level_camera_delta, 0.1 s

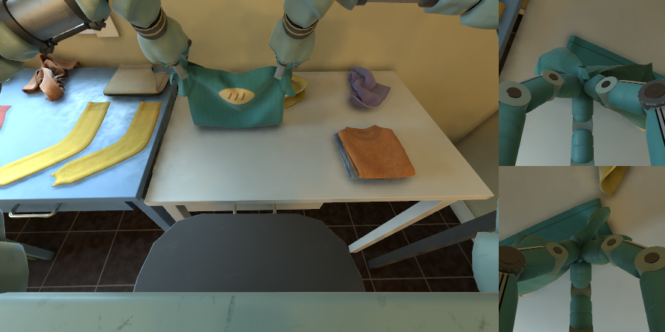R 88 267 500, 0 82 57, 58 47 -67, 2, tips 0 -10 143, 8 4 142, -7 3 142. L -174 267 499, 0 82 57, 57 -47 68, 1, tips 0 10 143, 7 -4 142, -7 -3 142. Base. Head 0 54. Camera 1284, 0 82 58, 100 0 0

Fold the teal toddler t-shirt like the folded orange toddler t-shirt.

R512500515501501500525t500525482i472484474m530484472 L512500515500500500528t500475482i470517472m530517472 B489508500 E500500
